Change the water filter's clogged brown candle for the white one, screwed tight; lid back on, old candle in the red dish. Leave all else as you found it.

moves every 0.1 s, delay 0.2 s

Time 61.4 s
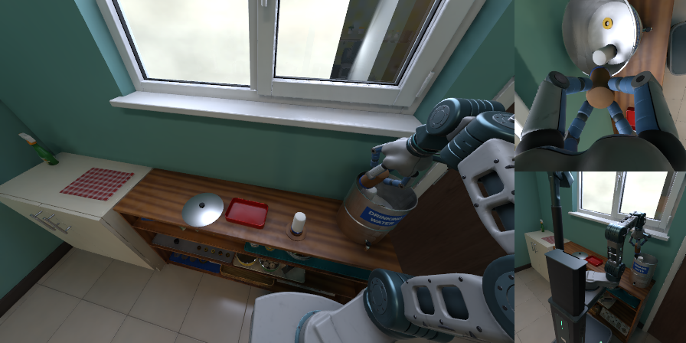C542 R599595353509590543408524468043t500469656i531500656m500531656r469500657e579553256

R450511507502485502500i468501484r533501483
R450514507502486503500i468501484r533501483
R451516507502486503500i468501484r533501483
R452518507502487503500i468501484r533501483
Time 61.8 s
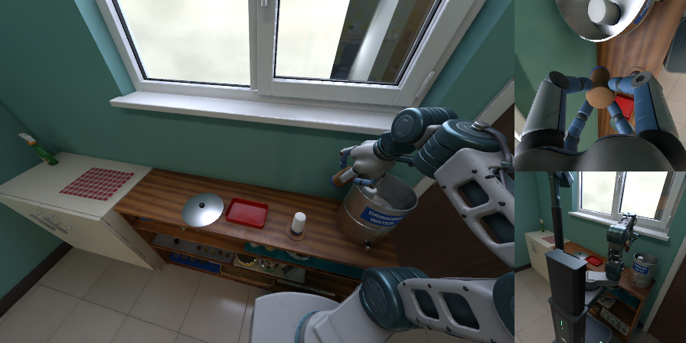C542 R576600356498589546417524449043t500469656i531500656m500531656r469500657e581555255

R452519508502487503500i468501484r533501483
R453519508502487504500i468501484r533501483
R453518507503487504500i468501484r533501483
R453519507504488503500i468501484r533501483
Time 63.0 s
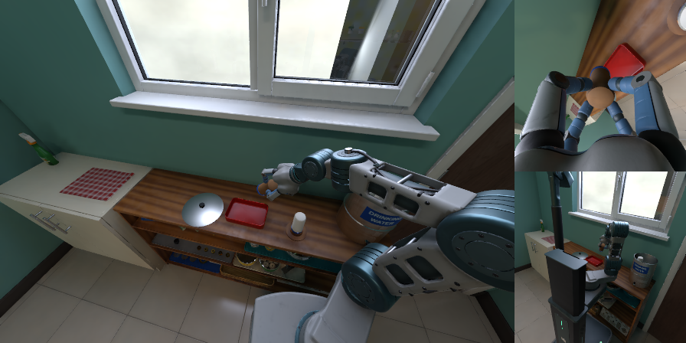C542 R514626366460579547455527415043t500469656i531500656m500531656r469500657e577552276

R472541507510487504500i468502484r533502483
R478542506510488504500i468502484r533502483
R484538505509489503500i468502484r533502483
R490533504508491503500i468502484r533502483e487513534
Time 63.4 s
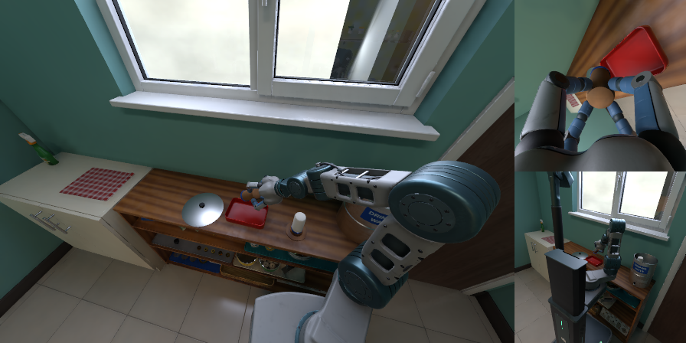C542 R499643368447570547471537412043t500469656i531500656m500531656r469500657e568552290

R494525503506494502500i468502484r533502483e492514525
R498516501504497502500i468502484r533502483
R498508501502498501500i468502483m501467482r533502482
R500503501i468502483m501467482r533502482
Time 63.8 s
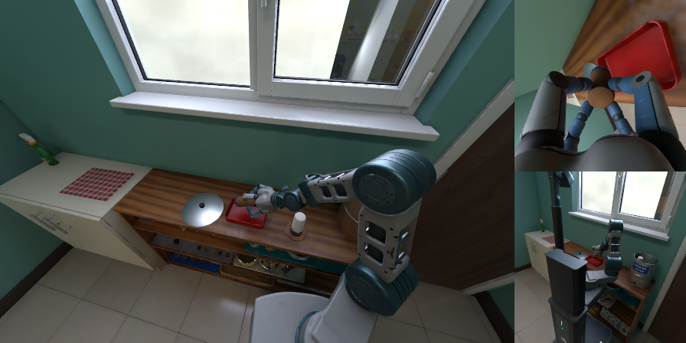C542 R494655370439564546481545413043t500469656i531500656m500531656r469500657e561557305

Ri468502483m501467482r533502482
Ri468502484m501467483r533502483
R500501501501501501500i468502484m501467483r533502483
R501507501502501503500i468502484m501467483r533502483
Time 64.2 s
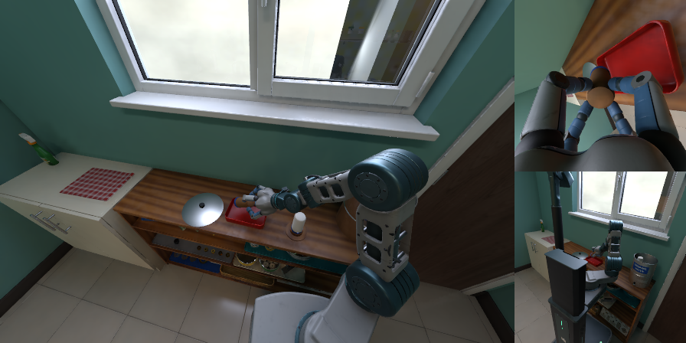C542 R494657370438563546482545413043t500469656i531500656m500531656r469500657e560558307

R502515501503500504500i468502483m501467482r533502482
R502522502504499506500i468502483m501467482r533502482
R502525502505500507500i468502483m501467482r533502482
R503525501505500506500i468502483m501467482r533502482
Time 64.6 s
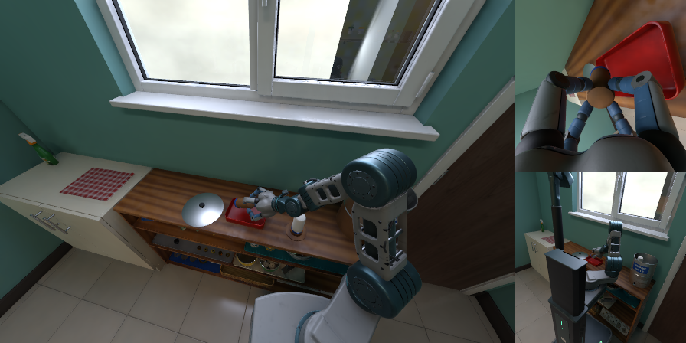C542 R494661370435559548479548414043t500469656i531500656m500531656r469500657e559560311

R502522501504500505500i468502483m501467482r533502482
R502518501i468502483m501467482r533502482
R501513500t500514494i475502489m501475488r525502488
R500506499t500505498i491501497m500491497r509501497
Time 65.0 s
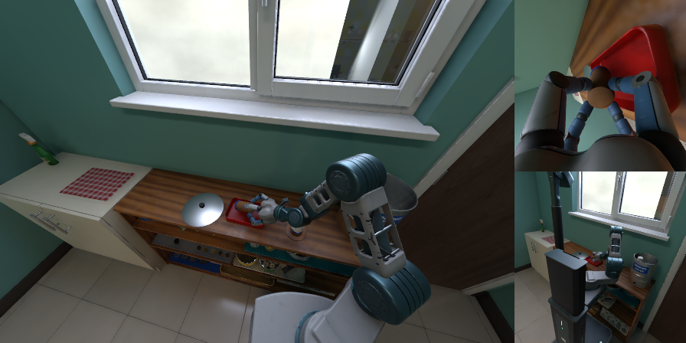C542 R494672371431551552475551418043t500469656i531500656m500531656r469500657e557571322

Rt500499500i501500500m500501500r499500500
Rt500497500i503500500m500503500r497500500
Rt500495500i505500500m500505500r495500500
Rt500485501i515500500m500515500r484500500
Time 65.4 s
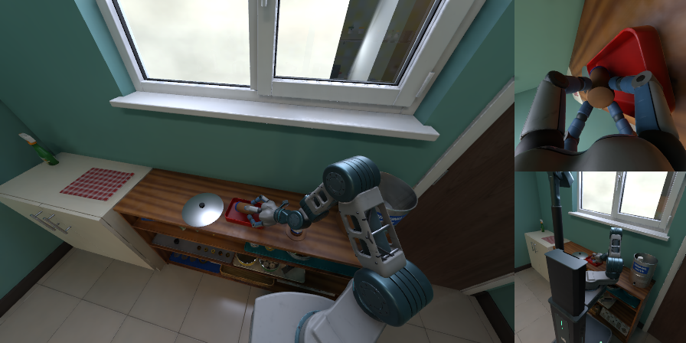C542 R495674371431550552475551418048t500467656i534500657m500534657r467500657e557575325

Ri517500500
Ri515500500r490500500
Rt500497500i511500500m500504500
Ri509500500
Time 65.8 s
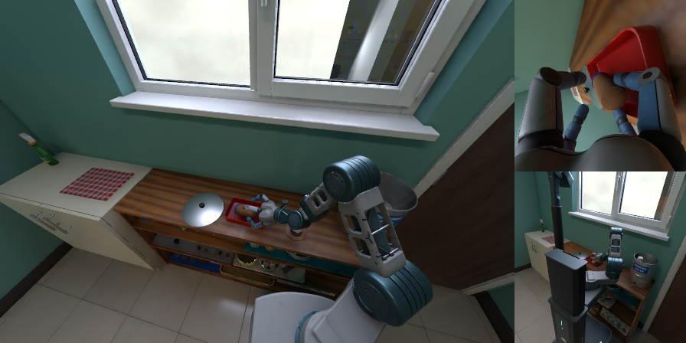C542 R494674371431550552475551418074t500454657i545500657m500547657r454500657e557575325

Ri508500500m500499500
hold
hold
hold
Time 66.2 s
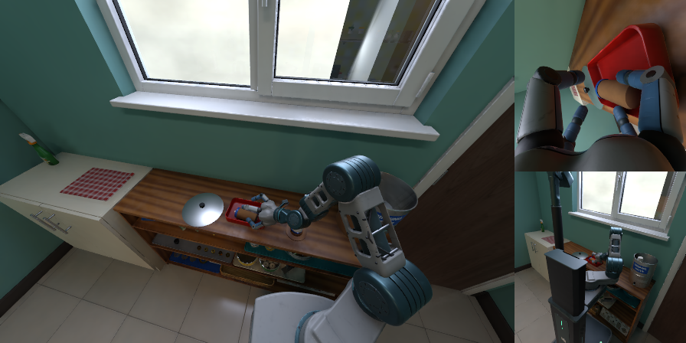C542 R494673371431550552476551418076t500453657i549500657m500548657r453500657e557574324

Ri506500501
hold
R502497499499501501500
R503489498498501500500i505500501
R504478497496501499500i501500500e508477478
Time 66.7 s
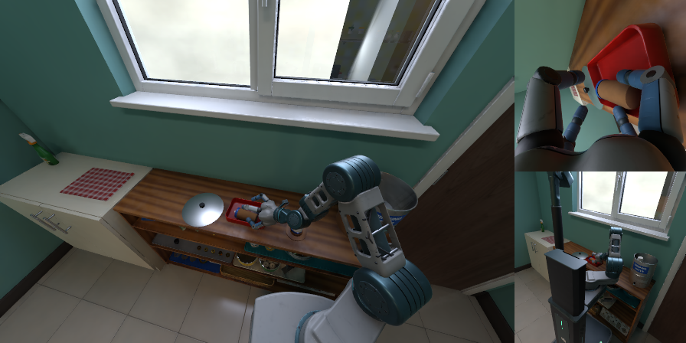C542 R495673371431551552476551418076t500453657i550500657m500548657r453500657e557573324

R507469496494502497500t500501500i500500499e513468464
R511465495491504495500i495500499m500499500e517467455
R515466493488506493500i495500500m500498500r501500500
R518469493487507491500t500501500i495500500
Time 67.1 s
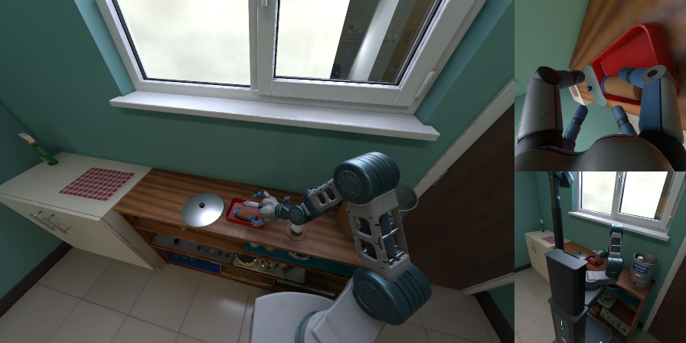C542 R497665370433555550475547415076t500453657i553500658m500548657r453500657e560565315

R519471494487508490500t500502500i495500500m500497500r502500500
R521475493487508490500t500501500i499500500m500499500r501500500
R523478492487508490500t500505499i492500499m500492499r508500499
R528483491488509490500t500501500i497500500m500499500r502500500
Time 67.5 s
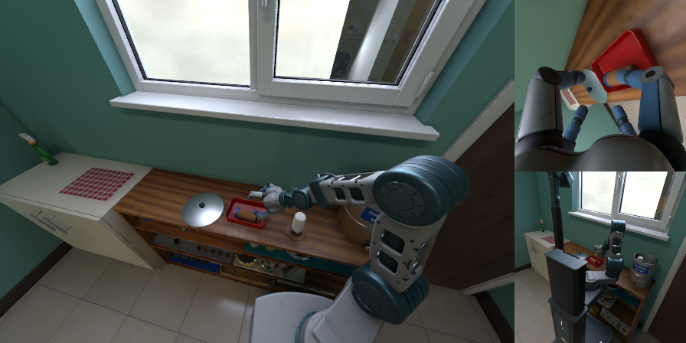C542 R505650367448573544470533410072t500455657i548500657m500546657r454500657e570553293

R532488489489509490500t500505499i492500499m500493499r507500499
R537495487489509490500t500499500i500500501m500500501r500500501
R542502486489509490500t500500501i500500501
R544506485490509490500t500499501i501500501m500502501
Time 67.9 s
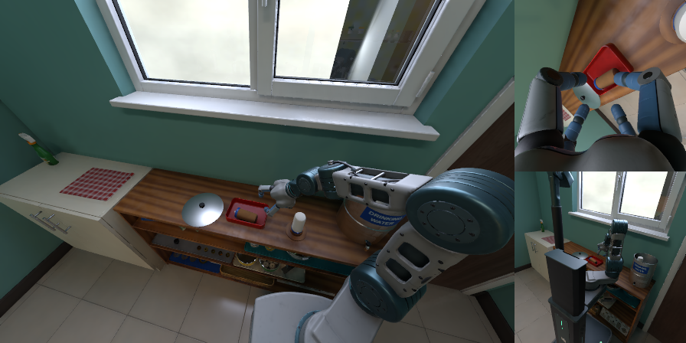C542 R519644362464586536462522410064t500458657i542500657m500541657r459500657e575552284

R543508485491508490500r499500500
R538508486492508491500t500501500
R533506489494507493500
R525505492495505494500
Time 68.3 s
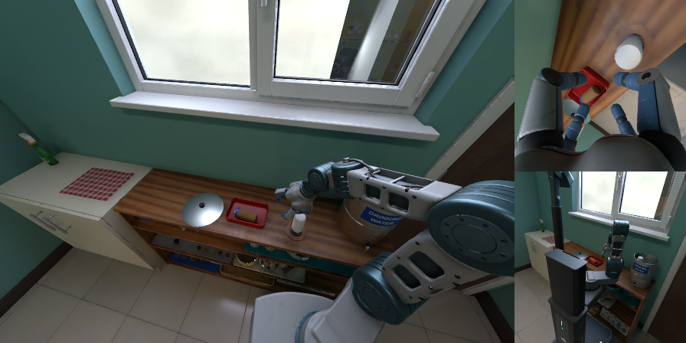C542 R538646355481594528452516413066t500457658i543500658m500542658r458500658e578552279

R518504494496503495500
R511503496498502497500
hold
hold
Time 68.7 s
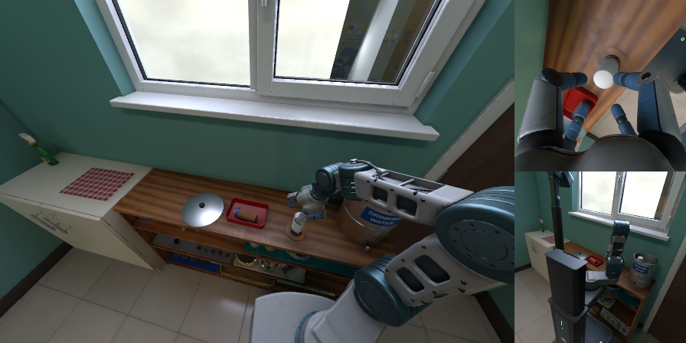C542 R548648351490597523448514416065t500458658i543500658m500542658r458500657e579552277

hold
hold
Ri499500500m500499500r501500500
R500502502497500499500
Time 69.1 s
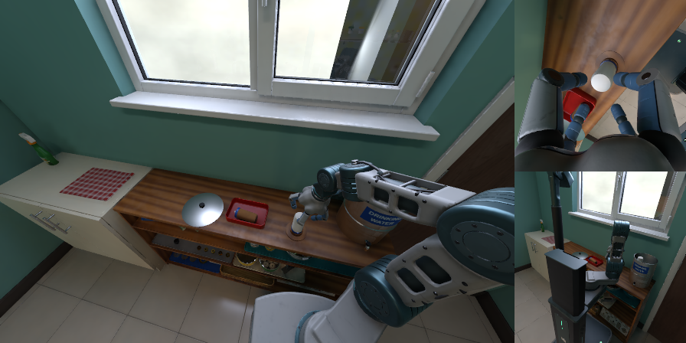C542 R548648351490597522447514416065t500458658i543500658m500542658r458500657e579552277

R499505503494500497500t500501500i498500500
R498508505492500496500t500504499i493500499m500494499r506500499
R498509505491500496500t500501500i499500500m500499500r501500500
R498510506490500496500t500504499i493500498m500493498r506500498
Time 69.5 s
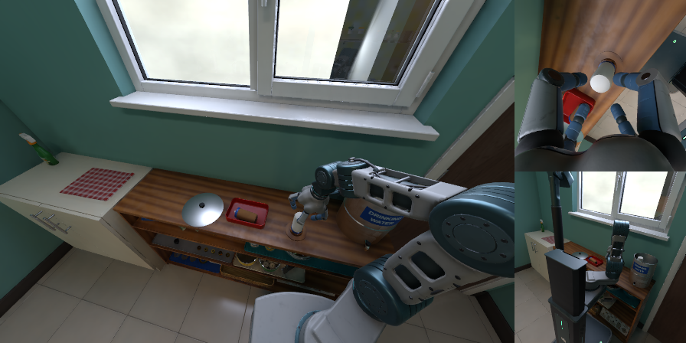C542 R548649351492598518447511416064t500458658i542500658m500541658r458500657e577552280

R498512506490500496500t500499500i499500500m500499500r500500501
R498515504493500497500t500503499i495500499m500495499r505500499
R499517502496500498500t500499501i501500501m500501501r499500501
R500515501t500503500i496500499m500496499r504500499
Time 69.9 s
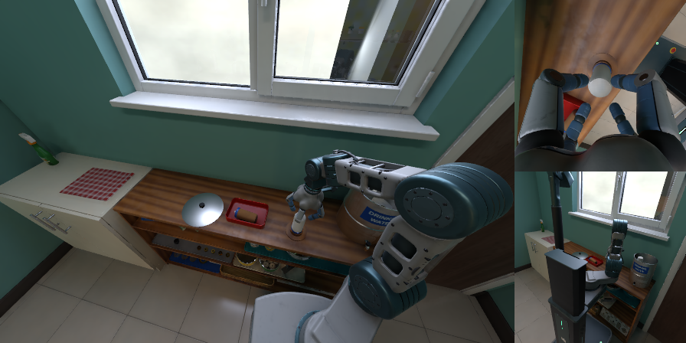C542 R548654353498600504448502415056t500461657i537500657m500537657r463500657e571553293

R500512500t500500501i503500501m500503501r498500501
R500506500
hold
R500500500i502500500
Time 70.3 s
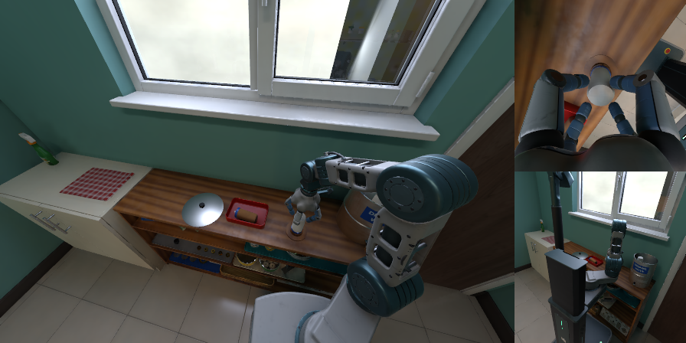C542 R547661354500600500448500415055t500462657i536500657m500536657r464500657e569554299

Rt500505500i495500500m500495500r505500500
Rm500495500
Rt500506500m500495500r506500500
Rt500506500i495500500m500495500r505500500
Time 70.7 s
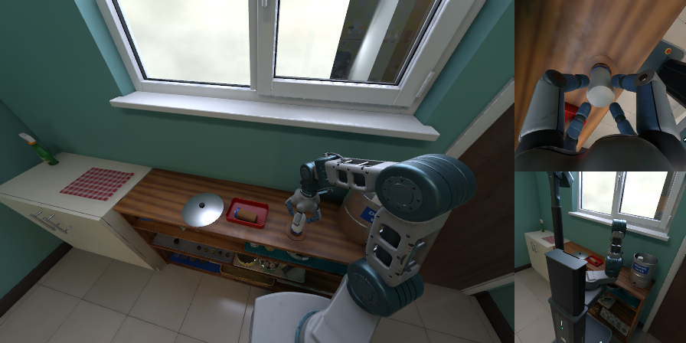C542 R547661354500600500448500415051t500465658i535500658m500535657r465500658e569554299

Rt500506500i499500500m500495500r505500500
Rt500504498i494500498m500494498r506500498
Rt500512494i480500492m500481492r519500492
Rt500520490i468500484m500469484r530500484
R500496500t500523489i465500482m500466482r534500482
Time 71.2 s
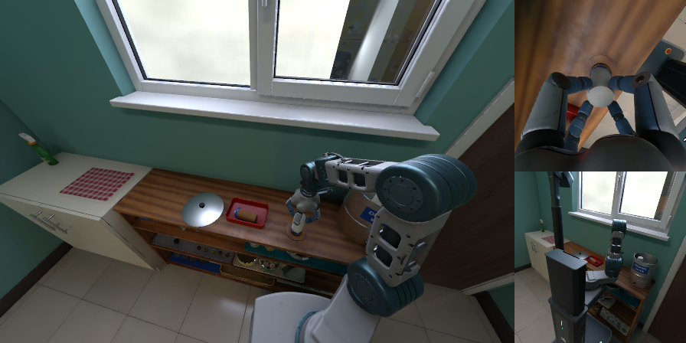C542 R547661354500600500448500415045t500469658i533500658m500532658r469500658e569554299

R500489500t500522490i466500482r533500482
R501484498502500501500t500521490
R502483494505501502500
R504484491507501503500
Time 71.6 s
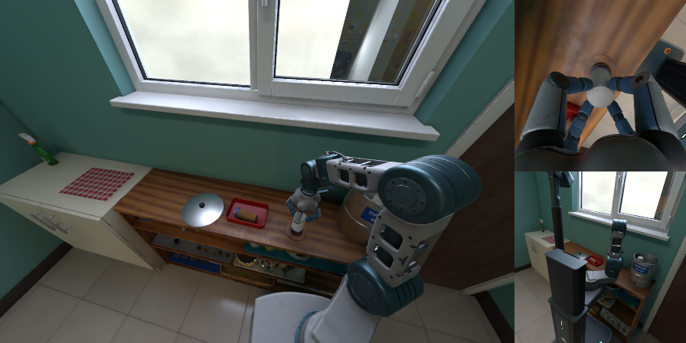C542 R547657353499600501448501415042t500470656i531500657m500531657r470500657e570553296

R504487491508501503500
R503491492506501503500
R502494494504501502500
R501496497503500501500
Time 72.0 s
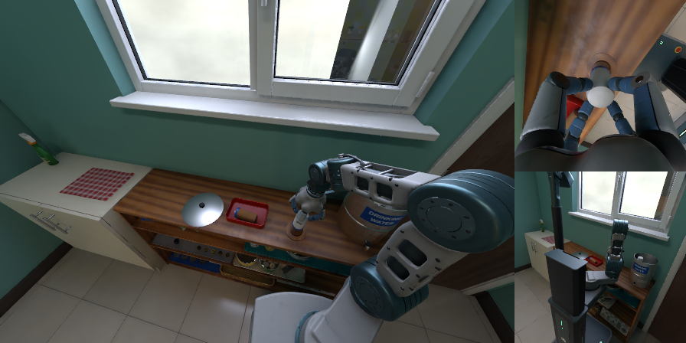C542 R549652351496599511447507416042t500470656i531500657m500531657r470500657e574552286

hold
hold
hold
R503489498501501501500
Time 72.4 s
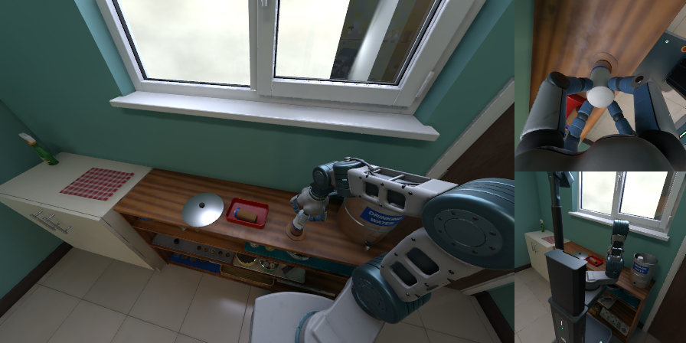C542 R549651350494599515446509416042t500470656i531500657m500531657r470500657e576552281

R507479496503502501500
R510469494505502501500
R512462493506503501500
R514456493508503502500
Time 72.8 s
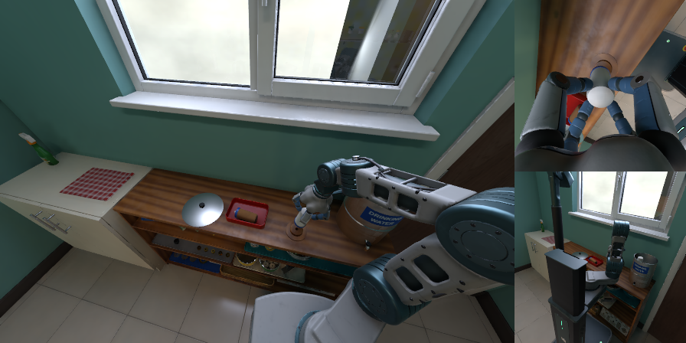C542 R551643348493598519444512418042t500470656i531500657m500531657r470500657e580552274

R515452492508503503500
R516450492508504503500e515505465
R516450492508504502500
R519450492508505502500
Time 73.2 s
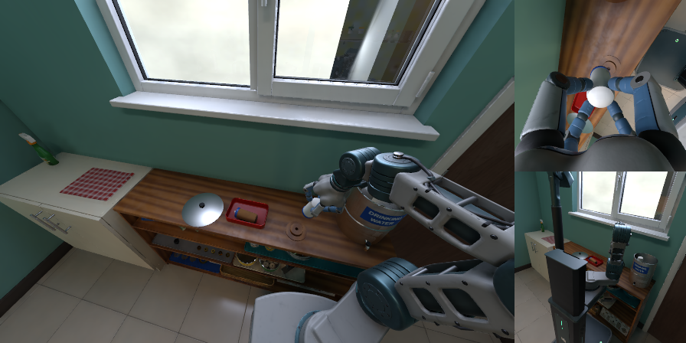C542 R557625346491595529440519422042t500470656i531500657m500531657r470500657e585554261

R522453494507506503500
R530459496506508502500
R538464497504511502500
R544473500502513502500
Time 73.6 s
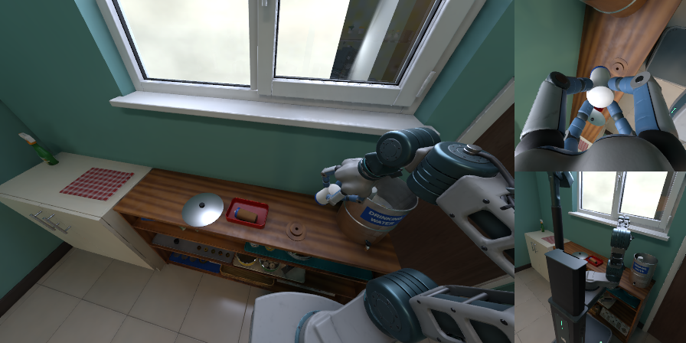C542 R566604343491591541433525430042t500470656i531500657m500531657r470500657e588556248

R548482503501515501500
R551491505500516500500
R552497507499517500500
R552500507499517500500t500520491m501466481r532501482
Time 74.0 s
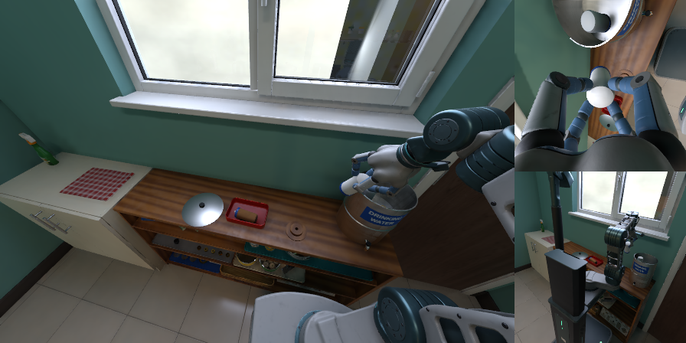C542 R589594343499590544418525448042t500470656i531500657m500531657r470500657e582554245

R552500507499517499500
R552500506500517499500
R550500507500516499500
R545500506500515499500
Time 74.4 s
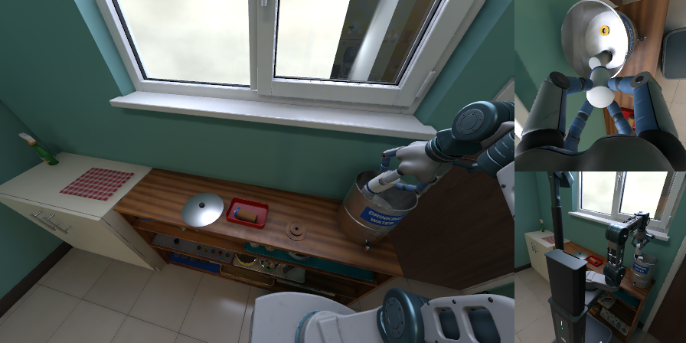C542 R611594346510590541408524470042t500470656i531500657m500531657r470500657e582552253

R537500505501512499500e506498513
R527500504501509498500e505499509
R519500502501507498500
R509500502
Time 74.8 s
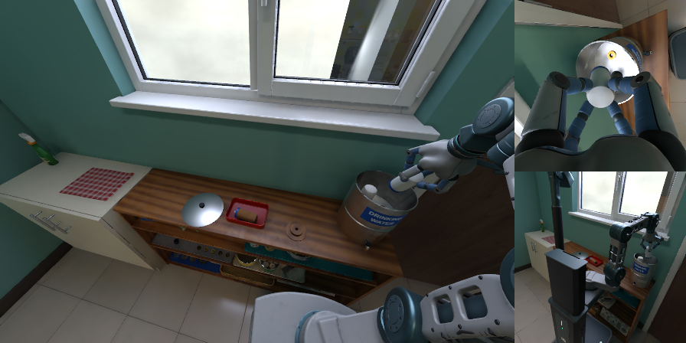C542 R627595348517590539404524486042t500470656i531500657m500531657r470500657e584552258

hold
hold
hold
hold
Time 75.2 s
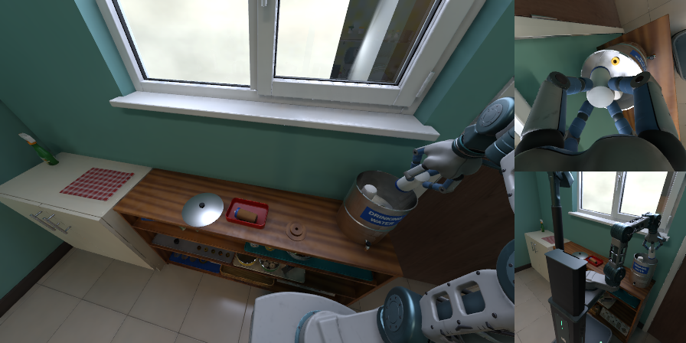C542 R631595348520590539404526490042t500470656i531500657m500531657r470500657e585552260

Ri466501481m501466481r532501482
R501502502499500501500i466501481m501466481r532501482
R502508505496500502500i466501481m501466481r532501482
R504515508493500504500i466501481m501466481r532501482
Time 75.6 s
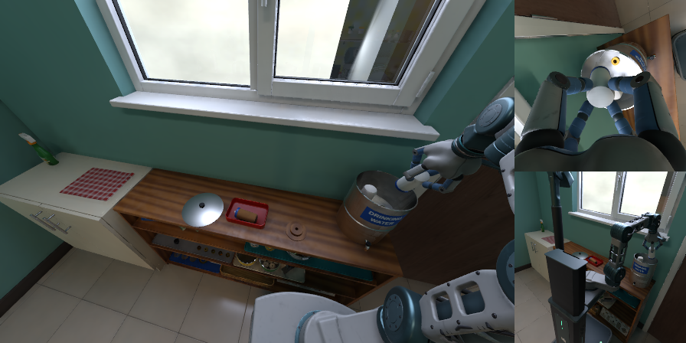C542 R631595349520590538404525490042t500470656i531500657m500531657r470500657e586552261

R505520511491500505500i466501481m501466481r532501482
R507524512488500506500i466501481m501466481r532501482
R508528515486500506500i466501481m501466481r532501482
R508530517486500507500i466501481m501466481r532501482
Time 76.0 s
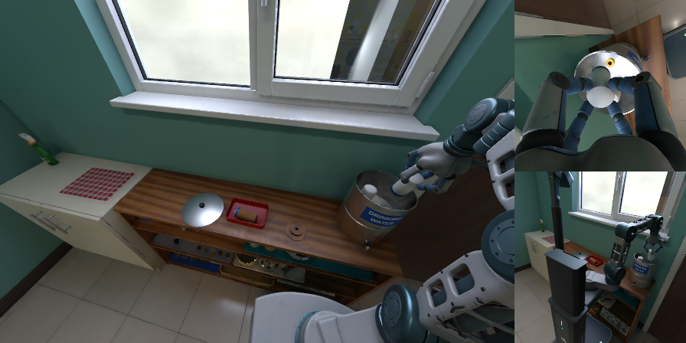C542 R633602352514595528402518488042t500470656i531500657m500531657r470500657e589552269

R508530516487500507500i466501481m501466481r532501482
R507528512488500506500i466501481m501466481r532501482
R505526510491500504500i466501481m501466481r532501482
R502521507495500502500i466501481m501466481r532501482
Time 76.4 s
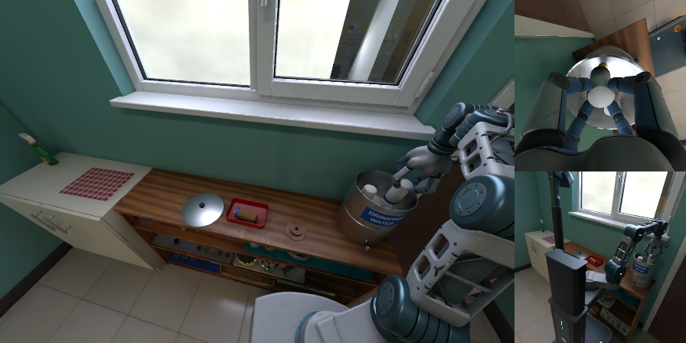C542 R636615358503600507401505485042t500470656i531500657m500531657r470500657e597557288

R501516502498500501500i466501481m501466481r532501482
R500512499i466501481m502466481r532501482
R500509500i466501481m502466481r532501482
R500507500i466501481m502466481r532501482
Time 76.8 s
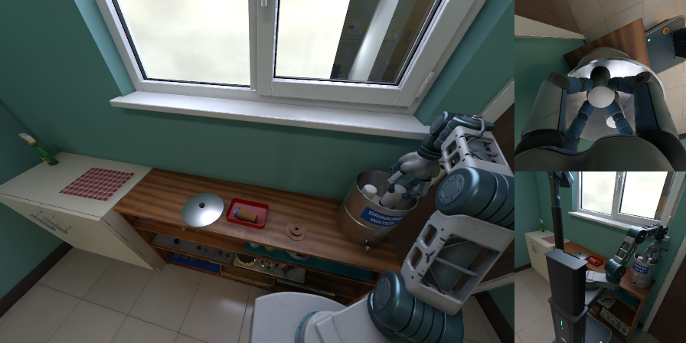C542 R637624360500600500401500485042t500470656i531500657m500531657r470500657e600561298

R500507500i466501481m502466481r532501482
R500506499i466501481m502466481r532501482
Rt500519492i466501481m502466481r532501482
Ri466501481m502466481r532501482
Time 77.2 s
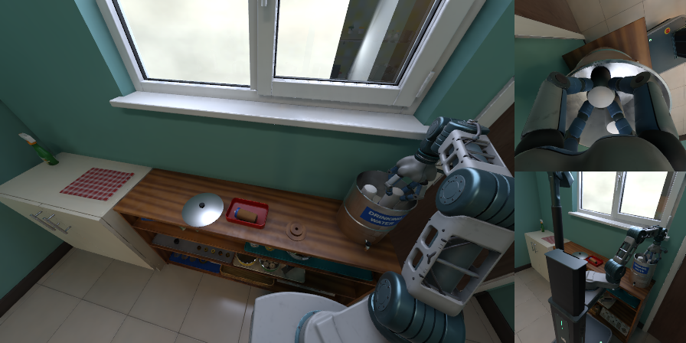C542 R637627360500600501401500485041t500470656i531500657m500531657r470500657e601561297

Ri466501481m502466481r532501482
Ri466501481m502466481r532501482
R500503500499512500500i466502481m502466481r532502482
R500503500500534501500i466502481m502466481r532502482
R500503500500549501500i466502481m502466481r532502482
R500503500500554501500i466502481m502466481r532502482
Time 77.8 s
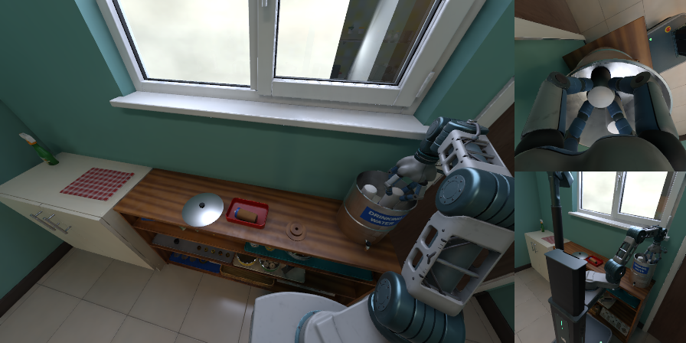C542 R637627360500600500400500498041t500470656i531500657m500531657r470500657e600561298

R500503501500554501500i466502481m502466481r532502482e500500502
R500502501500554500500i466502481m502466481r532502482
R500502501500554500500i466502481m502466481r532502482
R500502501500555501500i466502481m502466481r532502482
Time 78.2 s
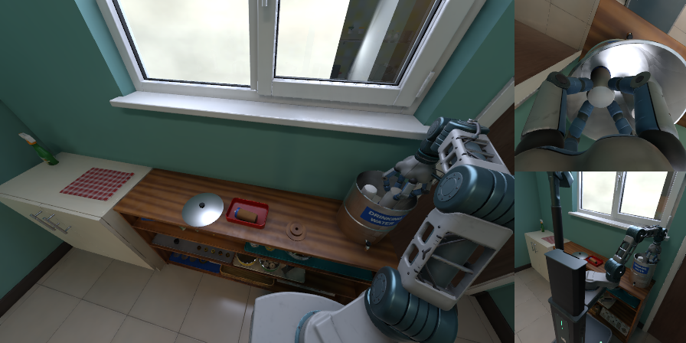C542 R637627360500600501422500562041t500470656i531500657m500531657r470500657e600560298

R500502501500555501500i466502481m502466481r532502482
R500502501500554501500i466502481m502466481r532502482
R500502501500554500500i466502481m502466481r532502482
R500502501501555500500i466502481m502466481r532502482
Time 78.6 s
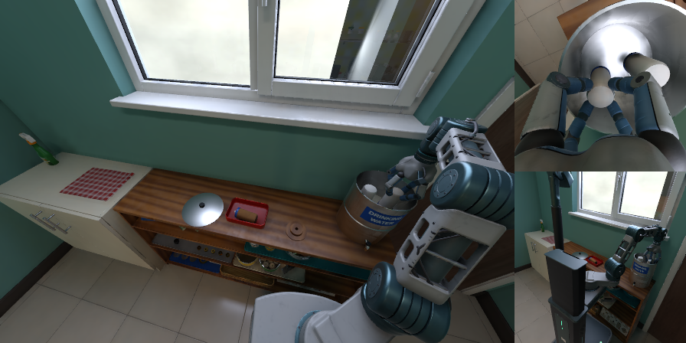C542 R637627360500600500502500600041t500470656i531500657m500531657r470500657e597559300

R501502501501555500500i466502481m502466481r532502482e499499501
R501502501500554500500i466502481m502466481r532502482
R501502501500554500500i466502481m502466481r532502482
R501502501501555500500i466502481m502466481r532502482
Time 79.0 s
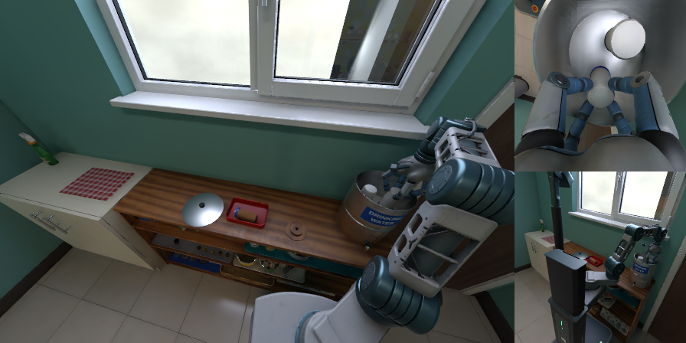C542 R637627360500600500566500575041t500470656i531500657m500531657r470500657e596558301

R501502501501555500500i466502481m502466481r532502482
R501502501501554500500i466502481m502466481r532502482
R501502501500554500500i466502481m502466481r532502482
R501501501500555500500i466502481m502466480r532502482
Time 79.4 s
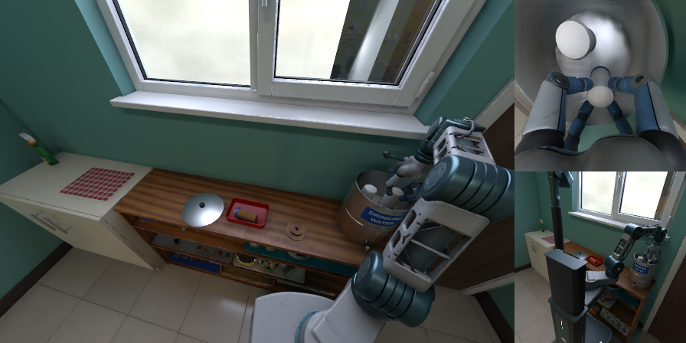C542 R637628360500600500600500494041t500470656i531500657m500531657r470500657e593558303

R501501501500555500500i466502481m502466480r532502482
R501501500500554499500i466502481m502466480r532502482e496499503
R501501500500554499500i466502481m502466481r532502482
R501501500500554500500t500518493i466502481m502466481r532502482
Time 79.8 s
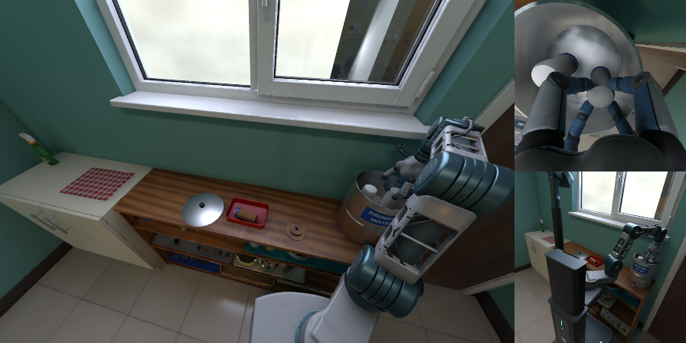C542 R637628360499600500564500423041t500470656i531500657m500531657r470500657e591557305

R501501500500554500500i466502481m502466481r532502482
R501501500500554500500i466502481m502466481r532502482
R501501500500543500500i466502481m502466481r532502482
R501501500500524500500i466502481m502466481r532502482
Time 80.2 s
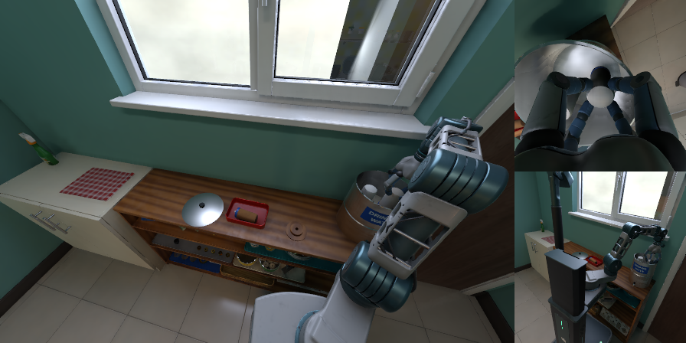C542 R637628360500600500499500400041t500470656i531500657m500531657r470500657e589557306

R501501500499509500500t500510497i482501492m501482492r517501493
R501501500499503500500t500499500i499500500m500499500r499500500
Rt500498500i502500500m500502500r498500500
Rt500497500i503500500m500503500r497500500
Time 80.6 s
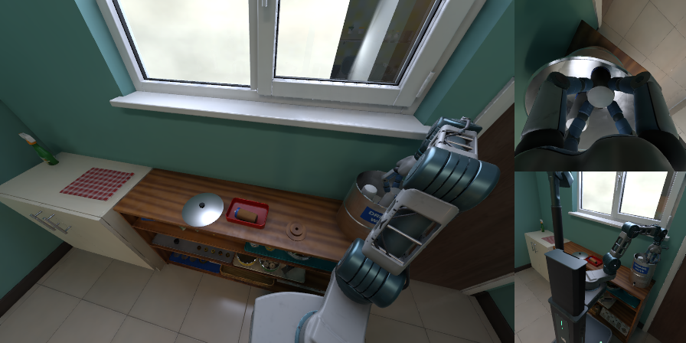C542 R637628360500600500457500410042t500470657i531500657m500531657r470500657e588557307

hold
hold
hold
R499497500500492500500
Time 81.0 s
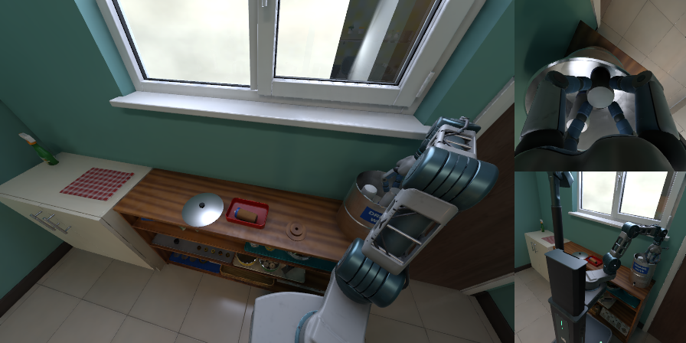C542 R637628360500600500457500410048t500467657i534500657m500534657r467500657e588558307

R499494499500481500500
R500494499500466500500r499500500
R500497500500454500500t500499500i501500500
R500500500500448500500t500498500m500501500r498500500
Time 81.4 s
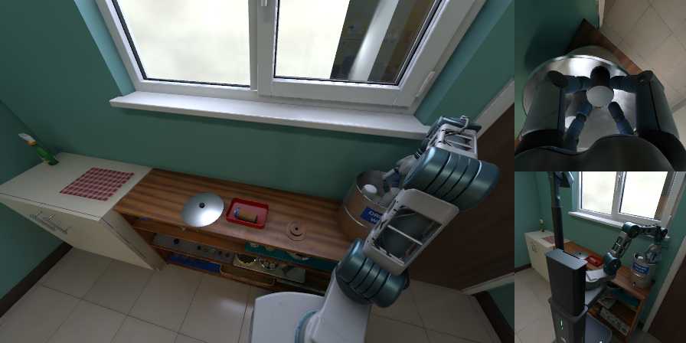C542 R637627360500600500476500403049t500467657i534500657m500535657r466500657e588557307

R500500500500447500500e508500492
R500500500501447500500i501500500
R500500500501447500500
R500500500500447500500
